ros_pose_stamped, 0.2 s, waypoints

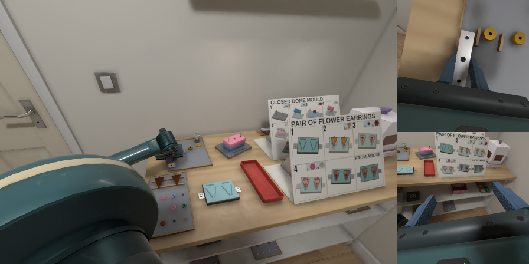R 299 -342 1127, 77 54 -34, 63 -67 38, 110. L 376 517 825, 31 44 -84, 81 -58 0, 27. Base. Head 44 31. Camera 94 63 1284, 62 60 -51, 70 -72 0
right_pose: {position: {x: 0.2989, y: -0.3421, z: 1.1275}, orientation: {x: -0.713, y: -0.401, z: -0.573, w: 0.055}}
right_gripper: {position: 0.1100}
left_pose: {position: {x: 0.3757, y: 0.5170, z: 0.8249}, orientation: {x: -0.853, y: -0.439, z: -0.250, w: 0.128}}
left_gripper: {position: 0.0273}
base: {forward: 0.0000, left: 0.0000, turn_left: 0.000}
head: {pan: 0.769, tilt: 0.540}

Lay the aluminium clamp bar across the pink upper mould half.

right_pose: {position: {x: 0.2991, y: -0.3423, z: 1.1276}, orientation: {x: -0.713, y: -0.401, z: -0.573, w: 0.055}}
left_pose: {position: {x: 0.3761, y: 0.5159, z: 0.8249}, orientation: {x: -0.849, y: -0.447, z: -0.249, w: 0.130}}
left_gripper: {position: 0.0224}
base: {forward: 0.0001, left: 0.0000, turn_left: 0.000}
head: {pan: 0.766, tilt: 0.540}
